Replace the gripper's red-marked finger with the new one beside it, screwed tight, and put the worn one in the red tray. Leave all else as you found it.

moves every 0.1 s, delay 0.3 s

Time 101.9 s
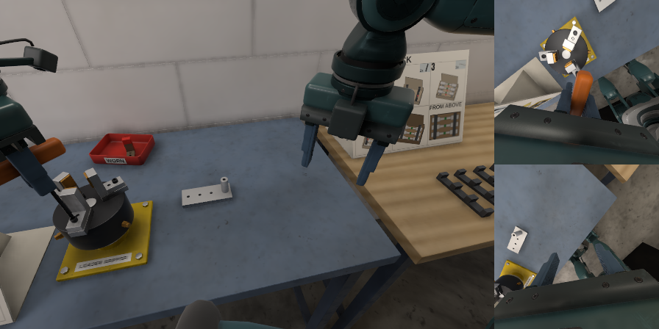C542 R531563313500600500588500452070e603513295 L429563303500600499589500455018e375516251 E490541

L502500500499440500500
L502499501499439500500
L502500502500439500500e504491498
L501500502500440500500
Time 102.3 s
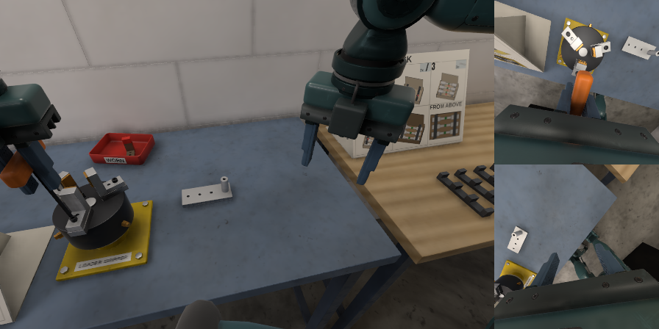C542 R531563313500600500588501452070e603513295 L429563303500600500596500530018e377512249 E490541

L501499501500440500500e505489497
L500500502500443499500
L500505501500463500500
L500508500500489500500
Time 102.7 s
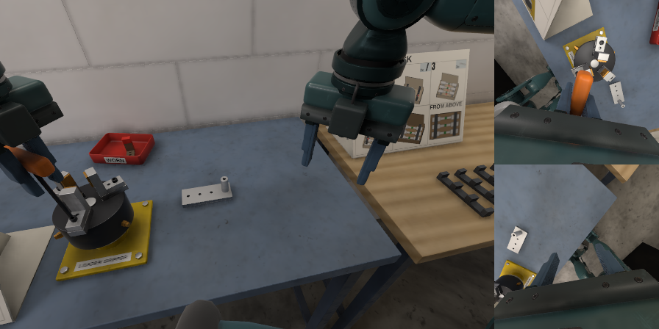C542 R531563313500600500588500452070e603513295 L430563304500600500528501596018e378508249 E490541

L500506499500522500500
L500503498500547500500e496507501
L499502498500559500500
L499502498500561500500
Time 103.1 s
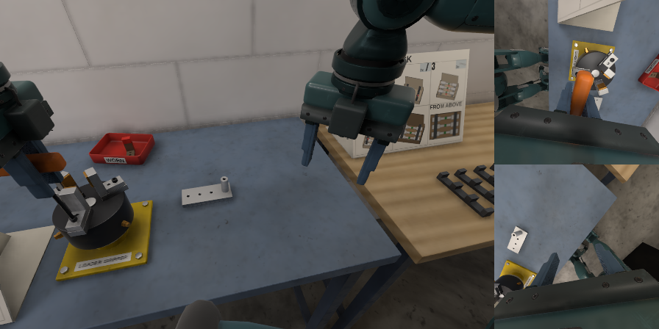C542 R531563313500600500588500452070e603513295 L430564304500600500487500599018e379506248 E490541

L498502498500562500500e496510502
L498502499500562500500
L498502499500563500500
L498502500500562500500e497509502
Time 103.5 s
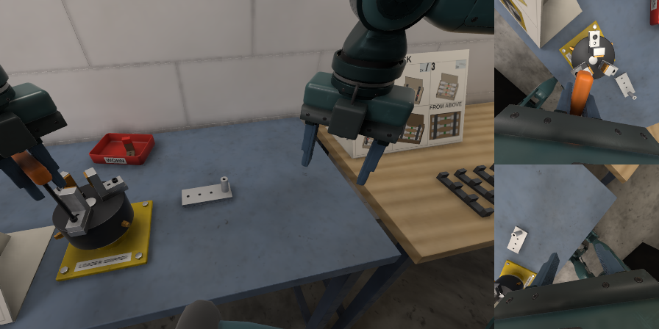C542 R531563313500600500588500452070e603513295 L430565303500600500566500575018e377510249 E490541

L498502500501562500500
L498502500501562500500
L498502501500562501500e498506502
L498502502500563501500
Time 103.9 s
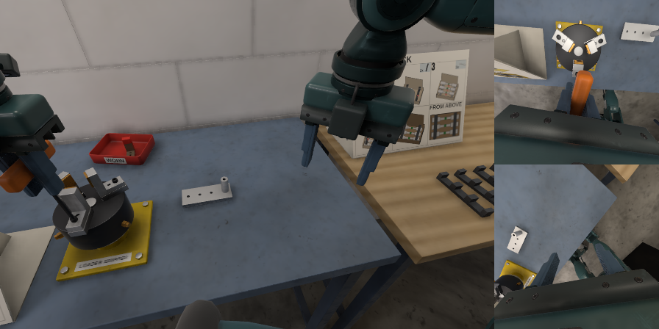C542 R531563313500600500588500452070e603513295 L429565303500600500600500508018e376514250 E490541

L499502502500563500500
L499502502501562500500e499507503
L499502502501562500500
L500502502501562500500
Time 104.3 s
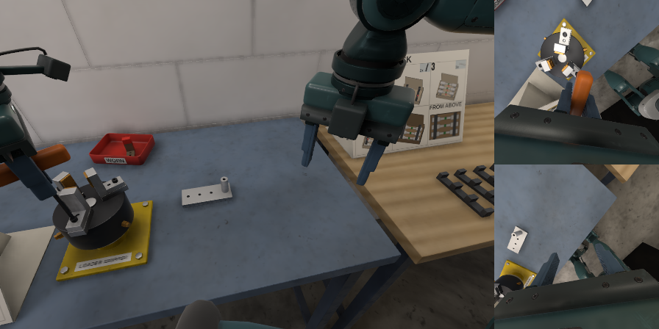C542 R531563313500600500588501452070e603513295 L428565304500600500560500420018e375517251 E490541

L500502503500561500500e500506504
L501502503500562500500
L501502502501562500500
L501502501501563500500e499506502
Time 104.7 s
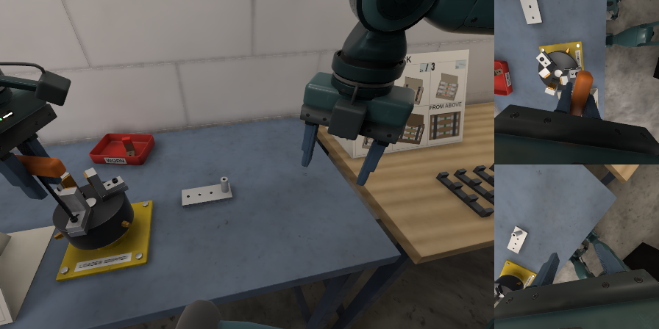C542 R531563313500600500588501452070e603513295 L428565304500600500477500403018e375520252 E490541

L501502501501562500500
L502502501501562500500
L502502500501562500500e500505503
L502502500501558500500
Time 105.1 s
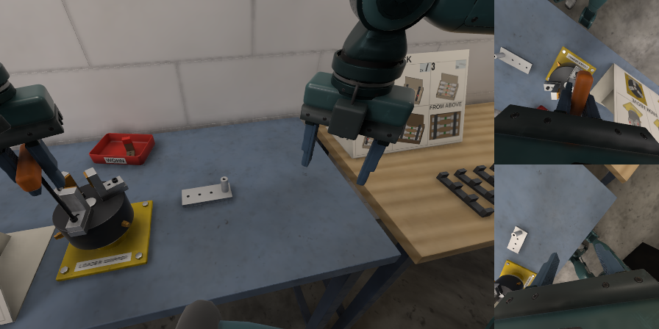C542 R531563313500600500588501452070e603513295 L429565305500600500410500456018e375522254 E490541

L501502500500537500500
L500502501500515500500
hold
hold
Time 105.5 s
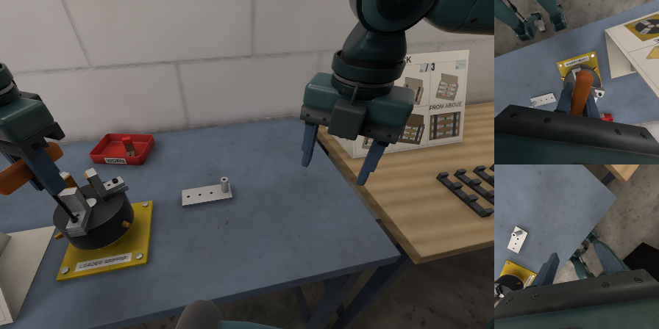C542 R531563313500600500588501452070e603513295 L430565305500600500407500536018e375524255 E490541

L500497500500499500500
L500493500500494500500
L499493500500474500500
L498497500500453500500e500493496
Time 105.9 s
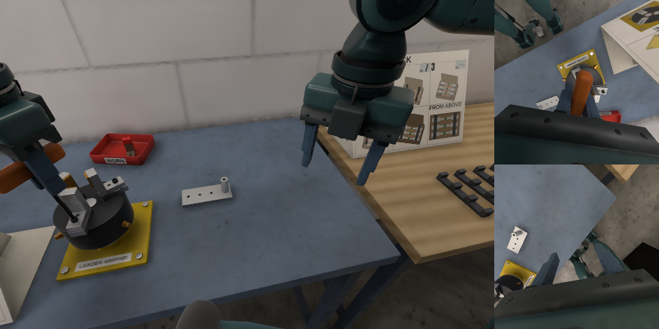C542 R531563313500600500588501452070e603514295 L430565305500600500409500541018e375525256 E490541

L498500500500442500500
L498500500500440500500
L498500500500439499500e500495496
L498500499500440499500
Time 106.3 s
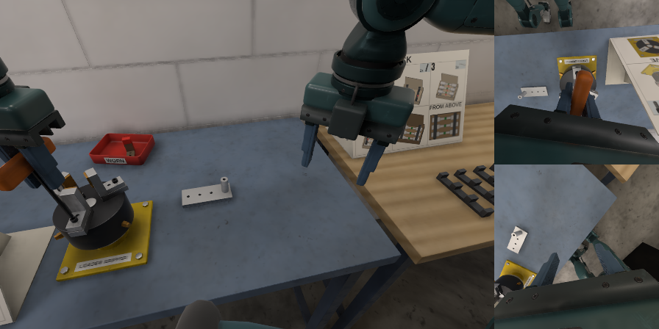C542 R531563313500600500588500452070e603513295 L429563305500600500400500496018e375523255 E490541

L499499498499440500500e500492495
L499500498499440500500
L500500499499439500500
L500500498499439500500e501492496
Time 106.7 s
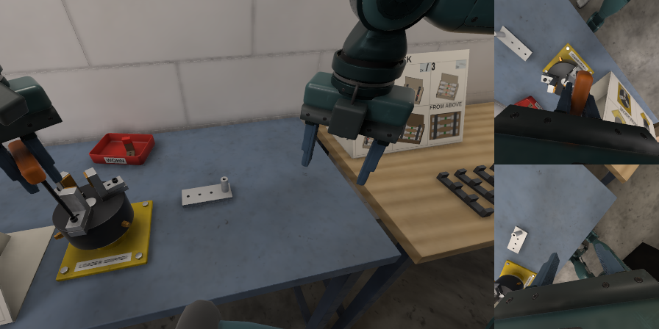C542 R531563313500600500588500452070e603513295 L428563305500600500439500421018e375521253 E490541

L500499498500439500500
L500499498500440500500
L501500498499440499500e501493496
L501500498499440499500
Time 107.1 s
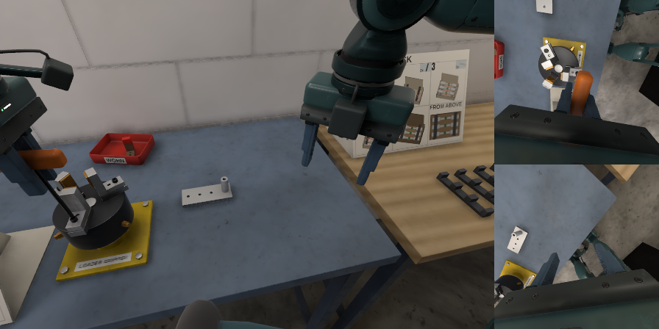C542 R531563313500600500588500452070e603513295 L428563304500600500523500403018e375518252 E490541

L502500499500440500500
L502500499500439500500e503491498
L502500500499439500500
L502500500499439500500
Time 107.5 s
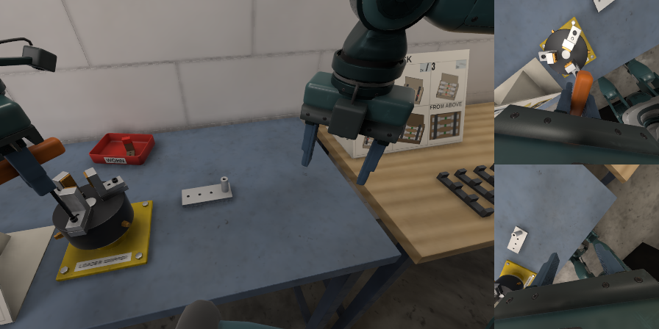C542 R531563313500600500588500452070e603513295 L429563303500600500589500455018e376515250 E490541

L502500500499440500500e503491497
L501500501500440500500
L501499501500439500500e504489496
L501500501500439499500
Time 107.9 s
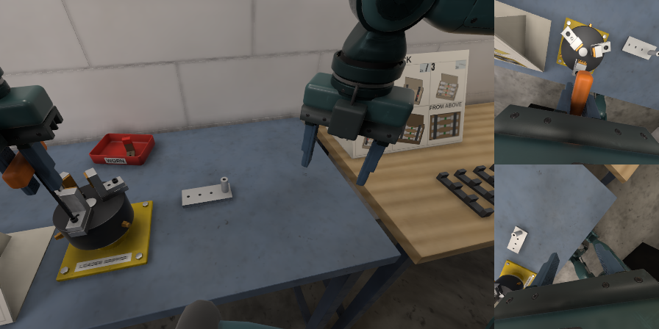C542 R531563313500600500588500452070e603513295 L429563303500600499595501530018e377512250 E490541

L501500502500439499500
L501501502500444500500e505489498
L500504501500464500500
L500507500500490500500
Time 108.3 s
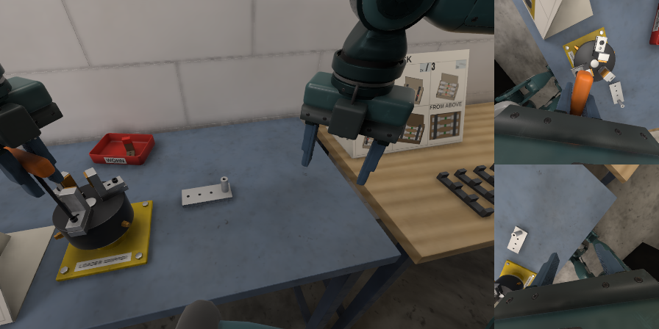C542 R531563313500600500588500452070e603513295 L430563304500600500528500596018e379507248 E490541

L500506499500522500500
L500503499500546500500
L499502498500559500500e496510502
L498502498500562500500
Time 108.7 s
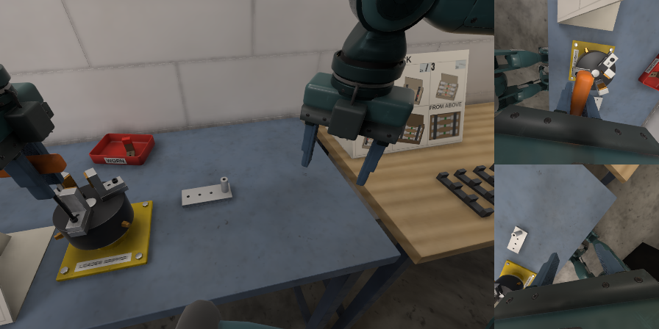C542 R530563313500600500588501452070e603513295 L430565304500600500487500599018e379505248 E490541

L498502498501562500500
L498502499500562501500e496509502
L498502500500561501500
L498502500500562501500
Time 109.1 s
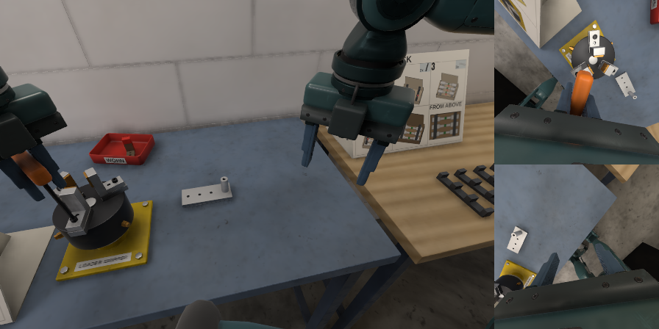C542 R531563313500600500588501452070e603513295 L430565303500600500567500574018e378509249 E490541

L497502500500562500500e497509502
L498502501500562500500
L498502501501562500500
L498502502501562500500e498507502
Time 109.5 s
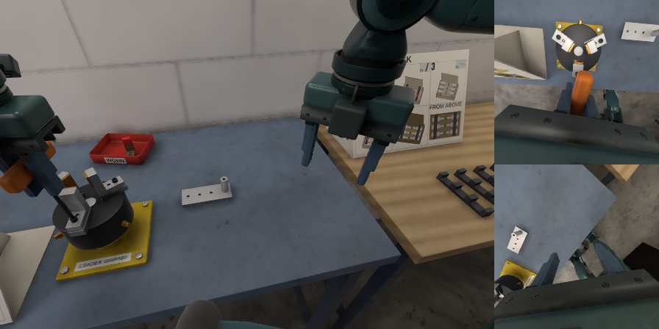C542 R531563313500600500588501452070e603513295 L429565303500600500600500496018e376513250 E490541

L499502502501562500500
L499502502501562501500
L500502503501563500500e499507503
L500502503500562500500
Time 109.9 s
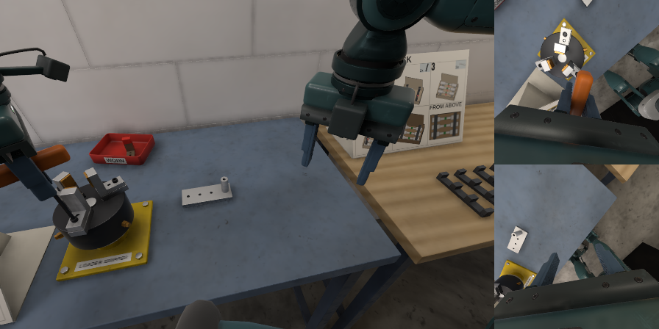C542 R531563313500600500588501452070e603514295 L428565304500600500561500421018e375516250 E490541

L501502502500562500500
L501502502501562500500e499507503
L501502502501562500500
L501502502501562500500e500505503
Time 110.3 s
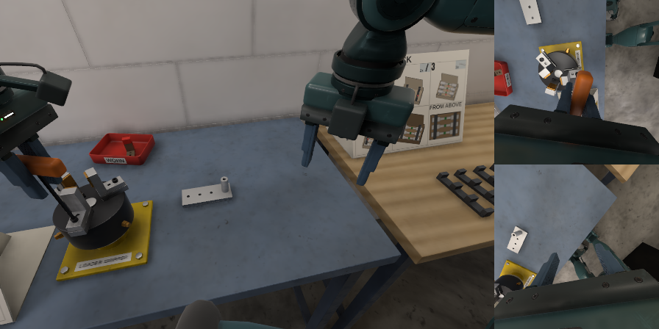C542 R531563313500600500588500452070e603513295 L428565305500600499477499403018e375519252 E490541

L502502501500562500500
L502502501501562500500
L502502500501562500500e500506503
L501502500500558500500
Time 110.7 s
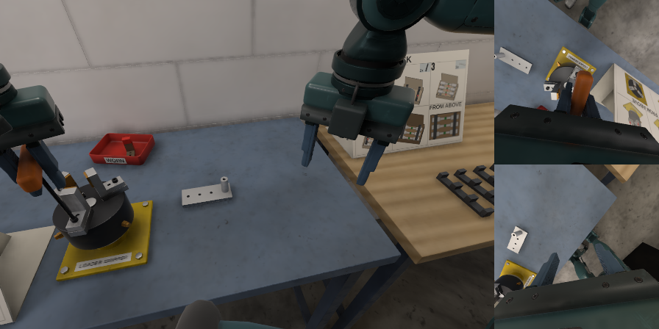C542 R531563313500600500588501452070e603513295 L429565305500600500410500456018e375521254 E490541

L501502500500537500500
L500502500500515500500
hold
hold
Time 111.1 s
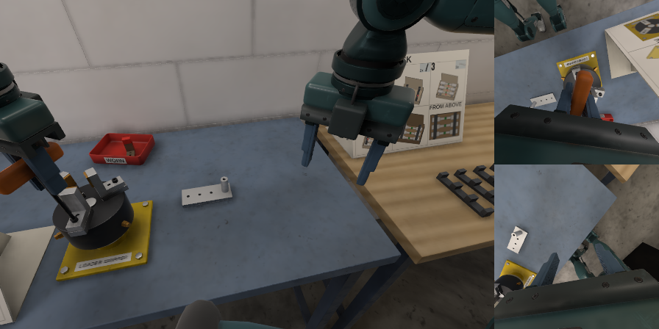C542 R531563313500600500588501452070e603513295 L430565305499600500407500537018e375523255 E490541

L499497501500499500500
L499493501500493499500
L499493501500473500500e500493497
L499497500500453500500e501490496
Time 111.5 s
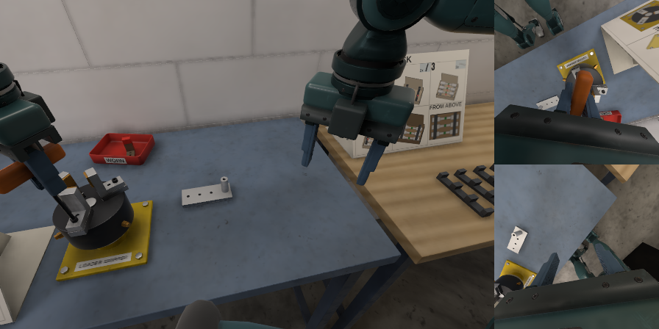C542 R531563313500600500588501452070e603513295 L430565305499600500409500542018e375524255 E490541

L499499500500442500500
L498500500500440500500
L498500499499440500500
L498500499499439500500e500492495
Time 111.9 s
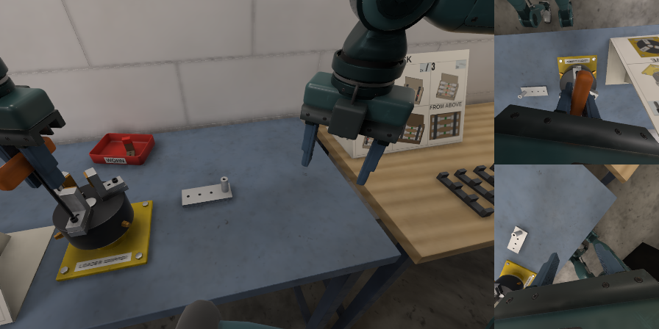C542 R531563313500600500588500452070e603513295 L429563305500600500400500506018e375522254 E490541

L498500498499439500500
L499500498500440500500
L499500498500439500500e500494495
L499500498500439500500
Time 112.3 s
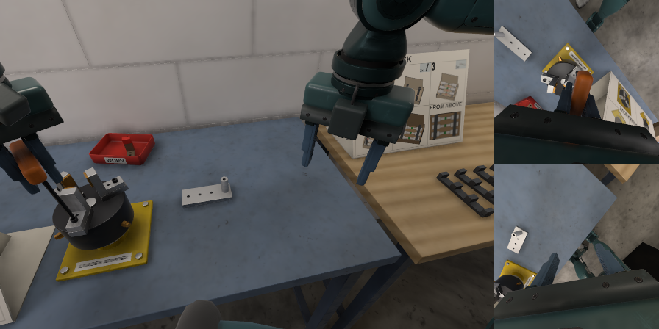C542 R531563313500600500588500452070e603513295 L428563305500600500439500420018e375520253 E490541

L500499498499439499500
L501500498499440499500e501492496
L501500498499440500500
L502500498500439500500
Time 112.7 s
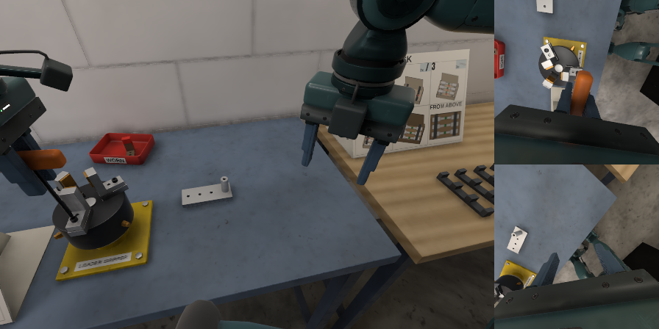C542 R531563313500600500588500452070e603513295 L428563304499600500523500403018e375517251 E490541

L502500499500439500500e502493497
L501500499499440500500
L502499500499440499500e503490497
L502499500500439499500
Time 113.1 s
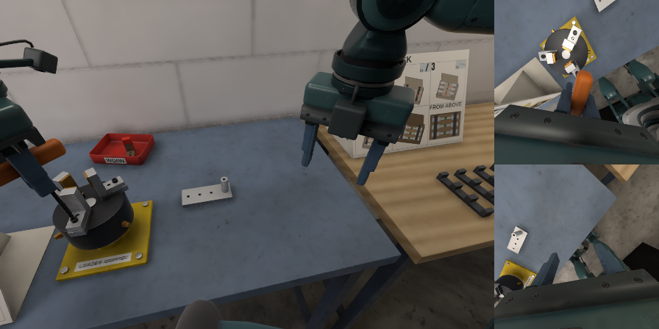C542 R531563313500600500588500452070e603513295 L429563303500600500589500455018e376514250 E490541

L502500500500439500500
L502501500499440500500e505490498
L502500501499439500500
L501499502500440500500
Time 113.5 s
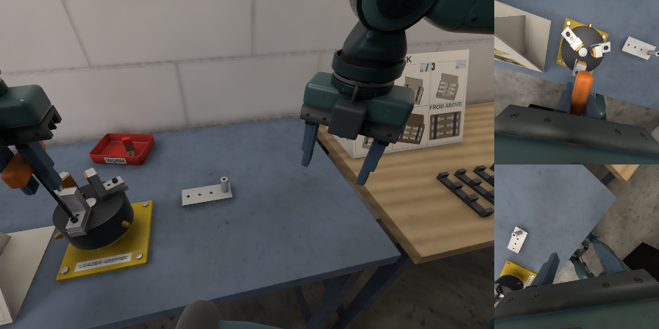C542 R531563313500600500588500452070e603513295 L429563303500600500592500540018e377511249 E490541

L501499502500440500500e505489498
L500501502500443500500
L500504501500463500500
L500508500500490500500
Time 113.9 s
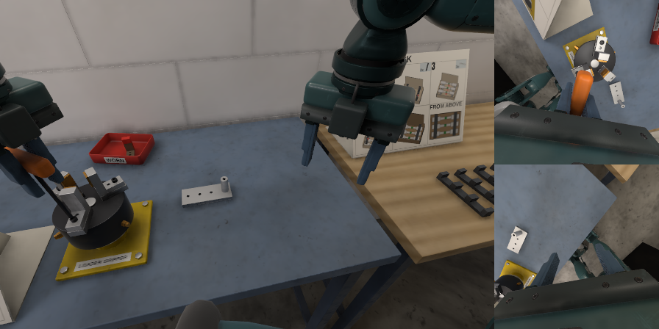C542 R531563313500600500588500452070e603513295 L430563304500600500538500592018e379507248 E490541

L500506499500522500500e498504501
L500503498500546500500e496507501
L499502498500557500500
L499502498500560500500
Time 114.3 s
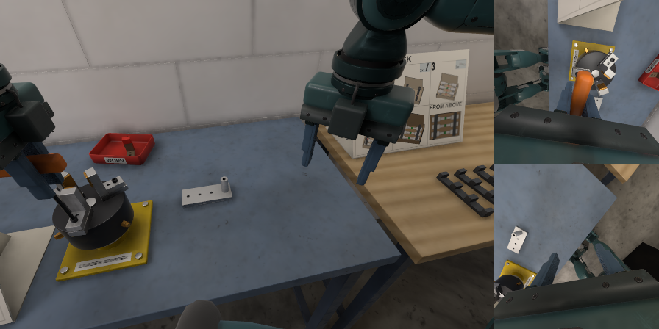C542 R531563313500600500588500452070e603513295 L430565304500600500491500600018e380504248 E490541

L498502499500561500500e495511502
L498502499500561500500
L498502499500561500500
L498502500500561500500e496509501
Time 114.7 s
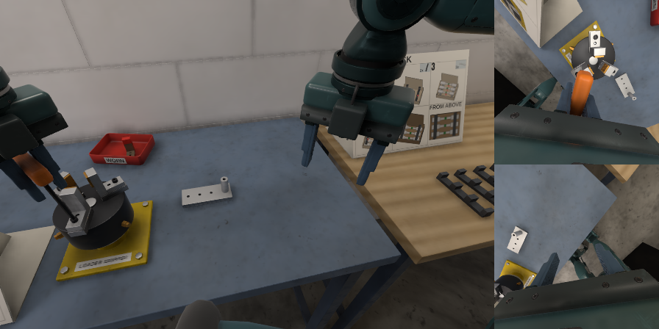C542 R531563313500600500588501452070e603513295 L430565303500600500565500576018e378508249 E490541

L498502500500561500500
L498502501501561501500
L498502501501560501500e498507502
L498502502500560500500
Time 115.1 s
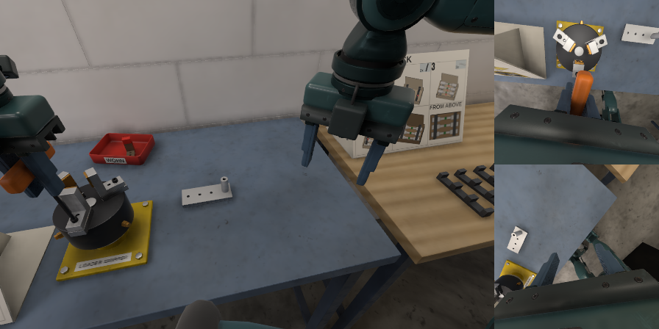C542 R531563313500600500588500452070e603513295 L429565303500600500600500499018e376512249 E490541

L498502502500560500500
L499502502500557500500e499506503
L499502501501537500500
L500502501501515500500
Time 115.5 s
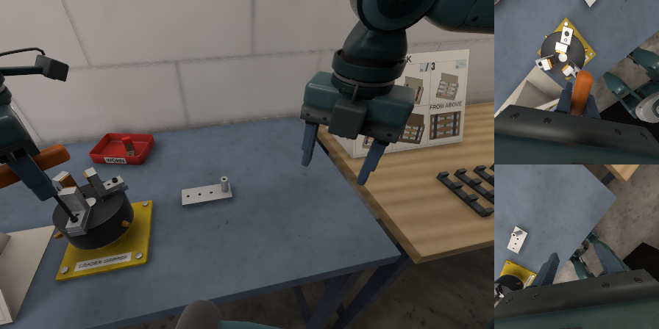C542 R531563313500600500588501452070e603513295 L428565304500600500572500431018e375515250 E490541

hold
hold
L500502501500515500500
L500502501500530500500
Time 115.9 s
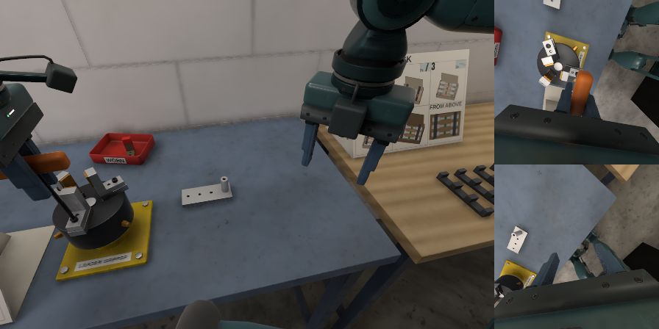C542 R531563313500600500588501452070e603513295 L428565304500600500526500404018e375517251 E490541

L500502502500537500500
L500502501500538500500e500502502
L500502501501538500500
L501502501501538500500
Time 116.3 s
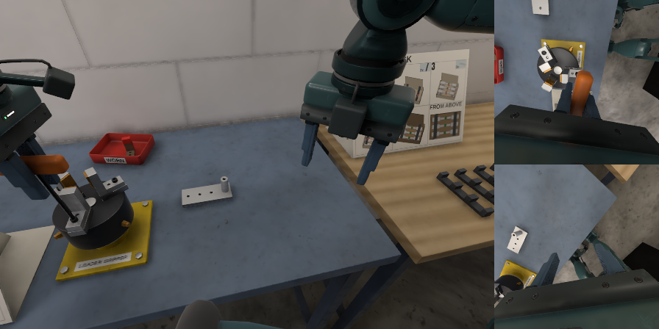C542 R531563313500600500588501452070e603513295 L428565304500600500500500400018e375518251 E490541

L501502501500539500500
L501502501500538500500
L501502501501530500500
L501502500501521500500e500500500
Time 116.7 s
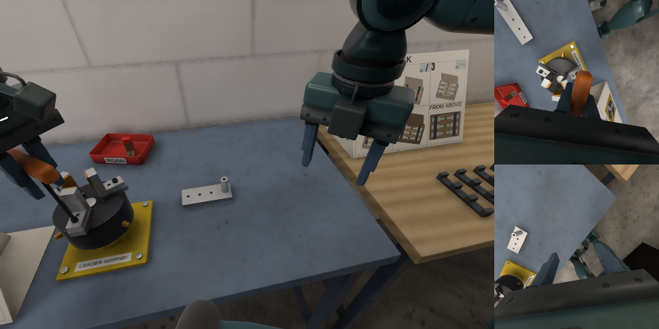C542 R531563313500600500588500452070e603513295 L428565305500600500450500413018e375519252 E490541

L500502500500516500500
L500502500500515500500
L500502500500515500500
L500502500500515500500
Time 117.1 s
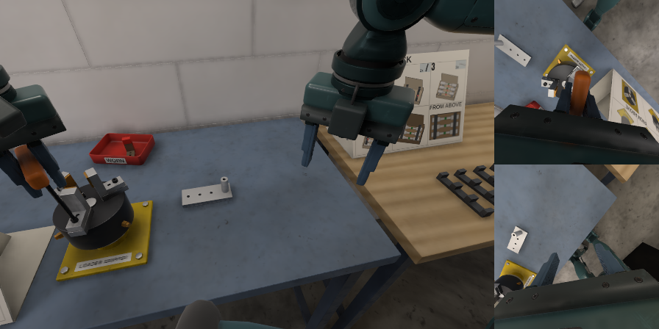C542 R531563313500600500588501452070e603514295 L429566305500600500423500436019e375521253 E490541

L500500500500496500500
hold
hold
hold
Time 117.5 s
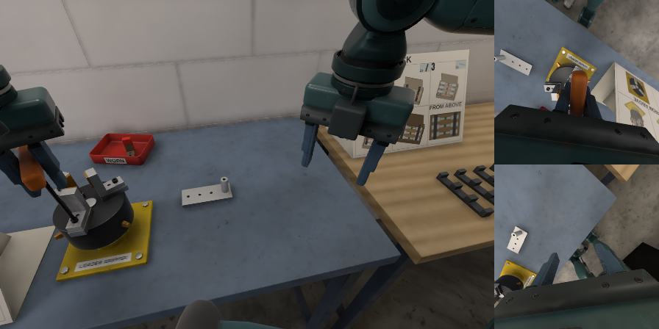C542 R531563313500600500588500452070e603513295 L429566305500600500414500449021e375521253 E490541

hold
L500500500500494500500
L500499500500487500500
L500495500500490500500
L500490500
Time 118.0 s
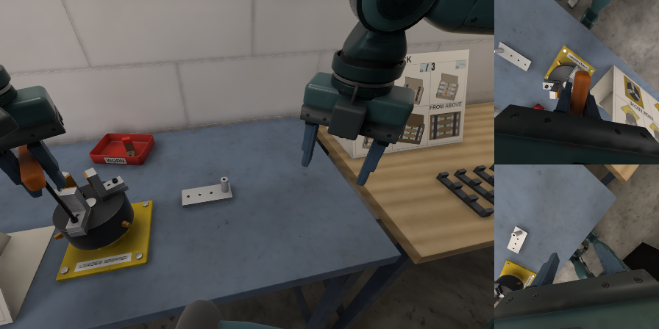C542 R531563313500600500588500452070e603513295 L429566305500600500419500441018e375521253 E490541

L500481500e503490499
L501475501500499500500
L504472503500497500500
L510474508500495500500
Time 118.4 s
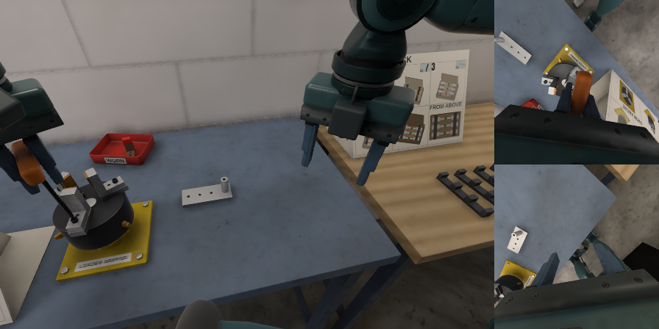C542 R531563313500600500588500452070e603513295 L429564305500600500427500432018e375520253 E490541

L522484517500488500500
L535495526500482500500e527483530
L541505531499479500500e532485534
L542509532500478499500e535489534
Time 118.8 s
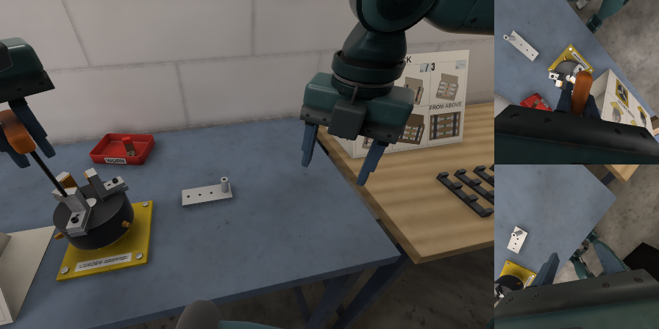C542 R531563313500600500588500452070e603513295 L432552308500600500431500428018e378515255 E490541

L541513531500478499500e535494532
L541515531500478500500
L541516531500478500500
L541517531501478500500
